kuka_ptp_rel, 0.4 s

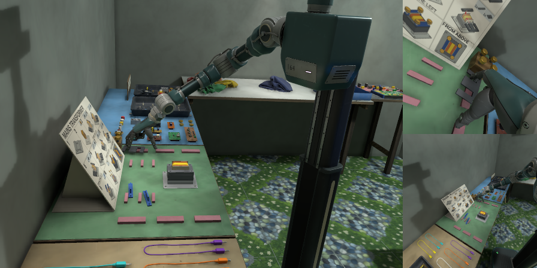R joints -7 62 -20 73 42 -28 39, 417 -549 29, -4 2 -100, 89 -46 -4, 96, tips 15 -12 123, 23 107 124, 6 107 125, -10 40 66, -22 39 59. Torso joints 869. Base. Camera 897 802 644, -47 -81 -35, -88 48 7

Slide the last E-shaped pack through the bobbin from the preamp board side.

PTP_REL {A1 -4.03, A2 3.44, A3 -1.46, A4 1.82, A5 4.53, A6 5.58, A7 -3.94}
SET_index({index_x 0.0, index_y -1.3, index_z 0.9})
SET_middle({middle_x 1.1, middle_y 0.2, middle_z -0.1})
